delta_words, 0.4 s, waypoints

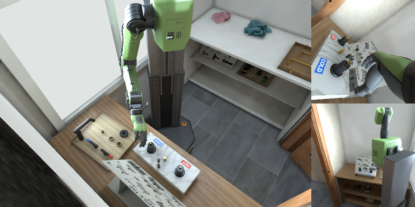R -120 988 526, -20 89 -42, 39 -32 -86, 69, tips 15 5 124, 24 89 126, 6 89 125, -10 40 66. Camera 1160, -3 79 62, 100 3 0

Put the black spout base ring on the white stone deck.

R left 87 down 76 away 96 tipaway 5 ccw 10 tipleft 13 open 1t500500500i500500500m500500500r500500500
